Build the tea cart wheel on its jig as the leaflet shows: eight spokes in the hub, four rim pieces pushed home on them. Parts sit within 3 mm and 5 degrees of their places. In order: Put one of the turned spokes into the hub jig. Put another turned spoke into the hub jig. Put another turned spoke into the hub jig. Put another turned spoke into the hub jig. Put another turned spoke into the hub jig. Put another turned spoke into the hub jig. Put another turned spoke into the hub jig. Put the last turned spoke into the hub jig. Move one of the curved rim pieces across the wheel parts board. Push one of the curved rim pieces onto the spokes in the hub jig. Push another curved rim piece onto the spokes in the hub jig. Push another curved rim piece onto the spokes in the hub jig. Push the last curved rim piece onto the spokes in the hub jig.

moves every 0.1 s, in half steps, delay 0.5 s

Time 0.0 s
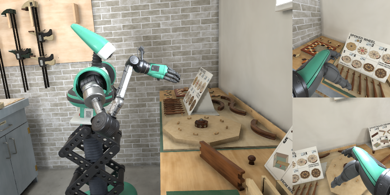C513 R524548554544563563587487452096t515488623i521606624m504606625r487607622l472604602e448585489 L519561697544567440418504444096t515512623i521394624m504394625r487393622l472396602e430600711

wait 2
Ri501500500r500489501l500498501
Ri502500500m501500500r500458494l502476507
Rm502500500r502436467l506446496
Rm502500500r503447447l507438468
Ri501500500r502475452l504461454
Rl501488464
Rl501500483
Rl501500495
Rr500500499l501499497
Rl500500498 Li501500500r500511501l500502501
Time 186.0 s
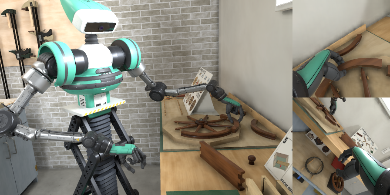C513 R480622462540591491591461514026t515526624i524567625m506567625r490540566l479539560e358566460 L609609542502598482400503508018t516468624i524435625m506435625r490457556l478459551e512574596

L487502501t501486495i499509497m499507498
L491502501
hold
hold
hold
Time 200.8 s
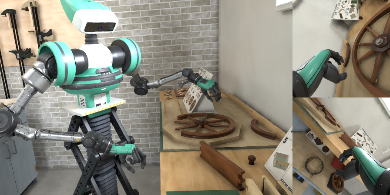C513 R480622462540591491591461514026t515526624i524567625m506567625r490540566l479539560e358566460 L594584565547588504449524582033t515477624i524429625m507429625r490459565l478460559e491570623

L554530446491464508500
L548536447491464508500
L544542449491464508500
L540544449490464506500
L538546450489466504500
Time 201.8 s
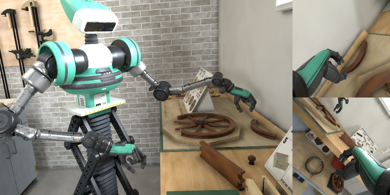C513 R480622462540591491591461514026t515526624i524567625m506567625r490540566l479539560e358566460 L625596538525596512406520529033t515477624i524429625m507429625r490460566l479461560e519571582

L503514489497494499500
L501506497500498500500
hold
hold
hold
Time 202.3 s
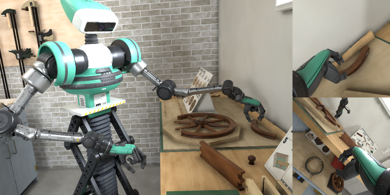C513 R480622462540591491591461514026t515526624i524567625m506567625r490540566l479539560e358566460 L631605529520598509402519506033t515477624i524429625m507429625r490460566l479461560e523566568

hold
L498508501
L498516501
L500528500
L502532499
L500532500
L500526500
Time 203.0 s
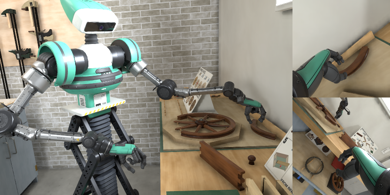C513 R480622462540591491591461514026t515526624i524567625m506567625r490540566l479539560e358566460 L631605529520598510402519505033t515477624i524429625m507429625r490460566l479461560e523565567

L500520500
L500512500
hold
hold
hold
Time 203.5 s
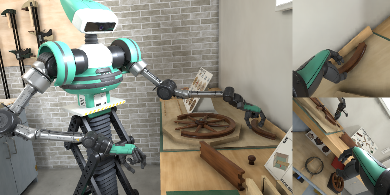C513 R480622462540591491591461514026t515526624i524567625m506567625r490540566l479539560e358566460 L631613529519598510402519505033t515477624i524429625m507429625r490460566l479461560e523565566

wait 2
Lt500495500i500504500m500505500
Lt500489500i500510500m500510500
L500500500t500498500i499500500m500501500
Lt500493499i499503500m499503499r500500498l500500499
Lt501488496i499504498m499505497r500500497l500500497
Lt501484495i499507498m499507497r500500497l501500497
Lt501487496r500500497
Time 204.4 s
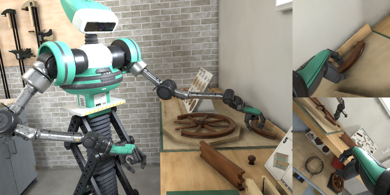C513 R480622462540591491591461514026t515526624i524567625m506567625r490540566l479539560e358566460 L631615529519598510402519505032t515477624i524430625m507430625r490460566l479461560e523565566

Lt501486496i499507498m500508497r500500497l501499497
hold
Lm500508498r500500497
Lr500499497l500500498
hold
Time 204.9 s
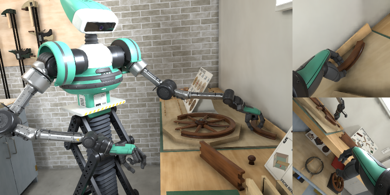C513 R480622462540591491591461514026t515526624i524567625m506567625r490540566l479539560e358566460 L631615529519598510402519505020t515469623i523434625m506435624r490460563l479461557e523565566

Lr500499498l500500498
R500494500 L500494500
R500482500e500482496 L500482500e497486499
R500466500e500464493 L500464500499502498500r499499499l500499499e495468496
R500450500e500448493 L500446500e495452496
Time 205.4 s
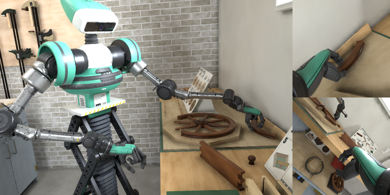C513 R480622462540591491591461514026t515526624i524567625m506567625r490540566l479539560e358566460 L631615529519598510402519505019t515469624i523435625m506435625r490459559l479460553e523565566

R500446500e500446493 L498444501e496448498
R500450500e500448493 L498450501r500499499l500499499e498448497
R500456500e500450496 L498456501e500448496
R500458500e501450497 L500458500e500448496
R500456500e501452497 L500458500e500448496
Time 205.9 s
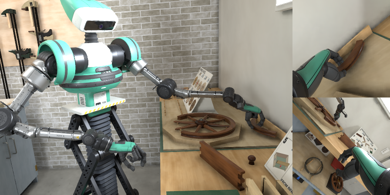C513 R480617462540591491591461514026t515526624i524567625m506567625r490540566l479539560e358560458 L632610529520598509402520506019t515469624i523435625m506435625r490458557l479459552e522560565

R498460501e501454497 L498462501e500450496
R498472501e503458498 L498472501e500452496
hold
R500498500
hold
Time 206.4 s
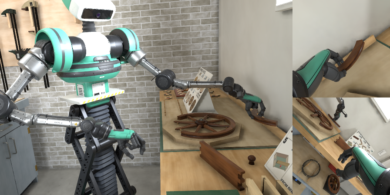C513 R480604462540591491591461514026t515526624i524567625m506567625r490540566l479539560e358547457 L632597529520598509402520506019t515469624i523435625m506435625r490457556l478458551e522547565

hold
hold
L490496499502496499500
L478496499505494497500
L456496496509488492500
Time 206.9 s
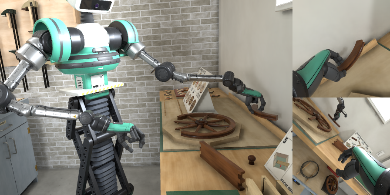C513 R480600462540591491591461514026t515526624i524567625m506567625r490540566l479539560e359542457 L631593529520598509402520506019t515469624i523435625m506435625r490457556l478458551e522541564

L437492495514484488500
L415494494515482487500t500486496i500506499m500508497
L403492496516480484500e439550526
L393492495512482484500e437546534
L390492497508486486500e441540541
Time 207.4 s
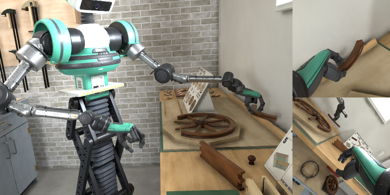C513 R480600462540591491591461514026t515526624i524567625m506567625r490540566l479539560e359542457 L629593529521597512402521504019t515469624i523435625m506435625r490457556l478458551e518545565

L388492498505490488500e444534544
L388492498503490489500e446528543
L389492493499490491500e457520541
L389492488499490494500e459516529
L391492487500490496500e466512522
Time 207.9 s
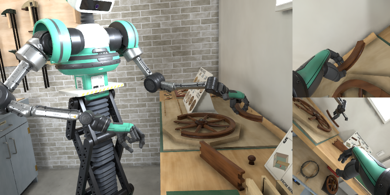C513 R480600462540591491591461514026t515526624i524567625m506567625r490540566l479539560e359541457 L605591528531591526406534492019t515470624i524435625m507435625r490457556l478458551e501558572

L390494485501490497500e471508517
L391498492500492500500e465508516
L392504500499496505500e454510520
L395510515498502508500
L398516527497510511500
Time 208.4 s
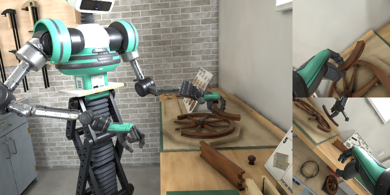C513 R480600462540591491591461514026t515526624i524567625m506567625r490540566l479539560e359542457 L577588527537588529411542484019t515470624i524435625m507435625r490457556l478458551e489563581

L401520541495518512500e430494578
L407522551495522515500
L417524560493526516500
L425528562493530516500
L435530556495528515500
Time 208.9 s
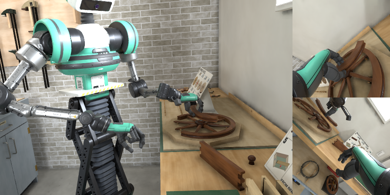C513 R480600462540591492591461514026t515526624i524567625m506567625r490540566l479539560e359542457 L552589526534589529411541481019t515470624i524435625m507435625r490457556l478458551e480565587

L448532546496524514500
L466530533497516511500e500460560
L480526521499510505500
L492520509499504503500
L498512504
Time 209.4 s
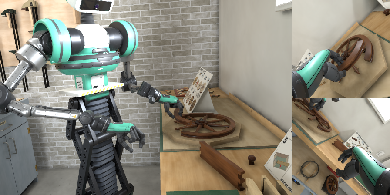C513 R480600462540591491591461514026t515526624i524567625m506567625r490540566l479539560e359542457 L527596540527595515404527501019t515470624i524435625m507435625r490457556l478458551e464556618

L500504500
hold
hold
hold
hold
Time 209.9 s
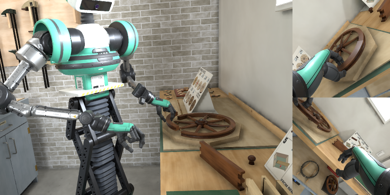C513 R480600462540591491591461514026t515526624i524567625m506567625r490540566l479539560e359542457 L520603546523597511403521511019t515470624i524435625m507435625r490457556l478458551e464550626

L500514500497496502500
L499528503493494504500
L499530503493494504500
L501522502t502486496r500499500
L504514500
L509506499
L511502498
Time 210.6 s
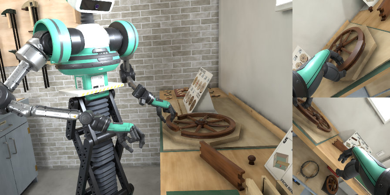C513 R480600462540591491591461514026t515526624i524567625m506567625r490540566l479539560e359542457 L520605546521597510402520509019t515470624i524435625m507435625r490457556l478458551e463550626

L515502498
L518502499
L519502501
L516502500
L513502499
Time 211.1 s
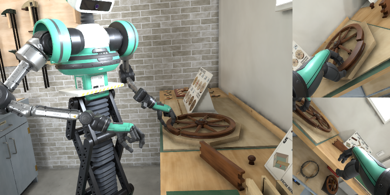C513 R480600462540591491591461514026t515526624i524567625m506567625r490540566l479539560e359542457 L521609546520598508402519506019t515470624i524435625m507435625r490457556l478458551e463551625

hold
L505502501
hold
hold
hold
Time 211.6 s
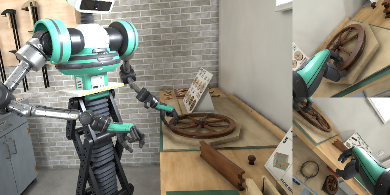C513 R480600462540591491591461514026t515526624i524567625m506567625r490540566l479539560e359542457 L524609546520598508402519506019t515470624i524435625m507435625r490457556l478458551e464552624

Lt501493498i500503499m500504498
L503500501t500499500i500499500m500500501
Lt500501500m500499500
L503500501t500501500i500498500m500498500
L503496501t500501500i500498500m500497500
L500488500t500502500i500497500m500497500
L496474498502500499500t500509500i500491500m500491500r500502503l500501503
L492462493502500496500t500516499i500486500m500487500r500501503e503500501
L481452488507498492500t500516500i500485500m500485500r500502506l501502506e498506492
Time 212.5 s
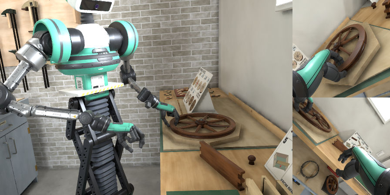C513 R480600462540591491591461514026t515526624i524567625m506567625r490540566l479539560e359542457 L525609546520598508402519506023t515473624i524434625m507435625r490457556l478458551e465552624

L473446481508496486500t500510500r500501504l501501503
L461442472512494481500
L453444467516494479500r500500502l500500502
L454450469516494479500r500500502
L461458472513496483500r500500502
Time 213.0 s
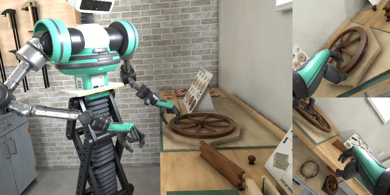C513 R480600462540591491591461514026t515526624i524567625m506567625r490540566l479539560e359542457 L524602545522597510403522506051t515487624i524421625m507421625r490458559l478460554e465552624

L472470479509498488500r500500502l500500502
L483480487505498493500
L490490494502498496500
L496496498r500501501
hold
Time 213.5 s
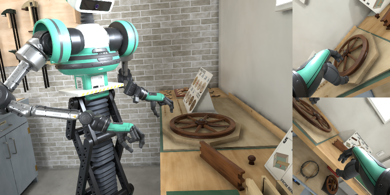C513 R480600462540591491591461514026t515526624i524567625m506567625r490540566l479539560e359542457 L514588538537590522407537505060t515491624i524416625m507416625r490459564l478460558e459558614

hold
hold
hold
hold
hold
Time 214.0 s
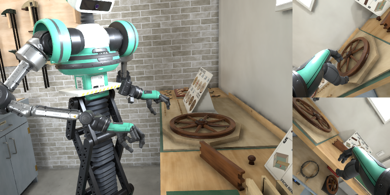C513 R480600462540591491591461514026t515526624i524567625m506567625r490540566l479539560e359542457 L511585536541588525409541505060t515491624i524416625m507416625r490459566l478460559e458559611

hold
hold
hold
hold
hold
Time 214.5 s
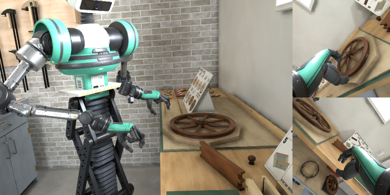C513 R480600462540591491591461514026t515526624i524567625m506567625r490540566l479539560e359542457 L512585536540588525409540505060t515491624i524416625m507416625r490460566l478460559e458559611

hold
